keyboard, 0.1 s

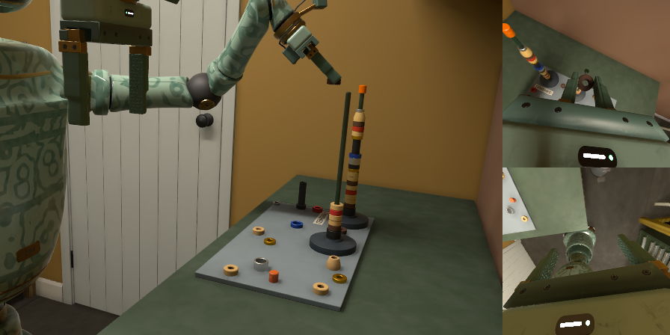R -160 68 534, 0 100 0, -28 0 -96, 110. L 177 31 990, 73 68 -8, -11 0 -99, 28. Base. Camera 428, 1 24 97, 100 -6 0

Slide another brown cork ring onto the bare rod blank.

L> d8 f1 x12
